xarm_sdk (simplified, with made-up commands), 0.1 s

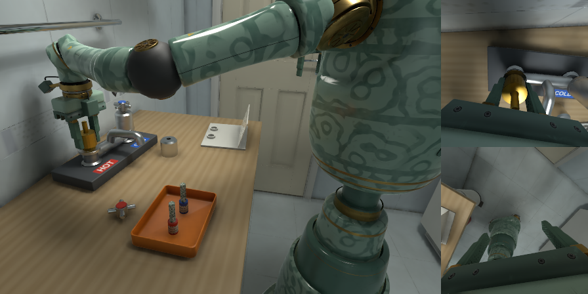R 414 -232 203, 0 0 -100, 0 -100 0, 110. L 438 604 98, 0 0 -100, 48 -88 0, 40. Base. Camera -266 698 409, 72 -53 -45, -58 -81 3
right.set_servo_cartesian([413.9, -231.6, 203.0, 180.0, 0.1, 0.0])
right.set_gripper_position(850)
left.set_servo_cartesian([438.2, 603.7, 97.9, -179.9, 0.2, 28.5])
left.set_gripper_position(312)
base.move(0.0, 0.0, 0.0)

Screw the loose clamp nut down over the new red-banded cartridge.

right.set_servo_cartesian([414.1, -231.6, 203.0, 180.0, 0.1, 0.0])
left.set_servo_cartesian([438.6, 603.7, 97.4, -179.9, 0.2, 0.5])
left.set_gripper_position(235)
